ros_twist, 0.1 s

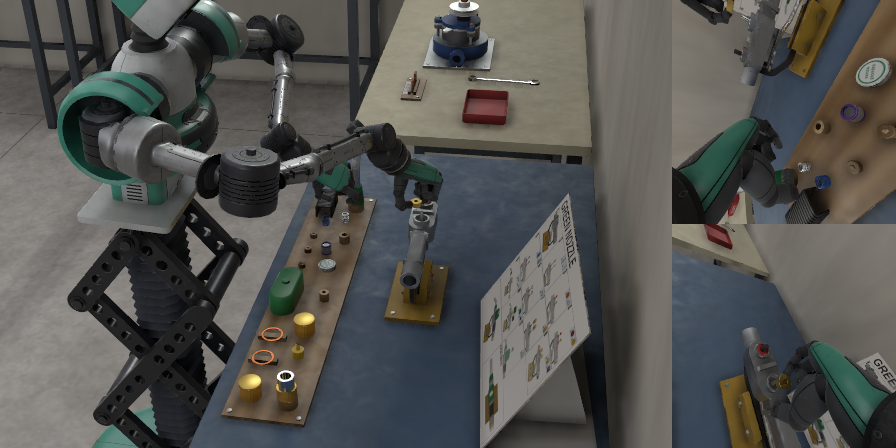R 518 55 989, 2 2 -100, 74 68 3, 9, tips 18 30 107, 18 63 108, 7 45 62, -10 42 56, -22 42 51. L 318 235 877, 8 45 -89, -99 15 -1, 19, tips 17 -23 106, 17 -71 108, 6 -43 74, -10 -41 66, -21 -39 60. Base. Camera 731 -1568 1969, -19 83 -53, 98 21 -3

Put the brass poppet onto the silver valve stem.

right_twist: {linear: {x: 0.022, y: 0.015, z: -0.028}, angular: {x: 0.00, y: 0.00, z: -0.19}}
right_gripper: {position: 0.000}
right_thumb: {thumb_x: 0.000, thumb_y: 0.000, thumb_z: 0.000}
right_index: {index_x: 0.000, index_y: 0.000, index_z: 0.000}
right_middle: {middle_x: 0.000, middle_y: 0.000, middle_z: 0.000}
right_ring: {ring_x: 0.000, ring_y: 0.000, ring_z: 0.000}
right_little: {little_x: 0.000, little_y: 0.000, little_z: 0.000}
left_twist: {linear: {x: -0.079, y: 0.034, z: -0.083}, angular: {x: 0.09, y: 0.00, z: 0.04}}
left_gripper: {position: 0.020}
left_thumb: {thumb_x: 0.000, thumb_y: 0.000, thumb_z: 0.000}
left_index: {index_x: 0.000, index_y: 0.000, index_z: 0.000}
left_middle: {middle_x: 0.000, middle_y: 0.000, middle_z: 0.000}
left_ring: {ring_x: 0.000, ring_y: 0.000, ring_z: 0.000}
left_little: {little_x: 0.000, little_y: 0.000, little_z: 0.000}
cmd_vel: {linear: {x: 0.000, y: 0.000}, angular: {z: 0.00}}
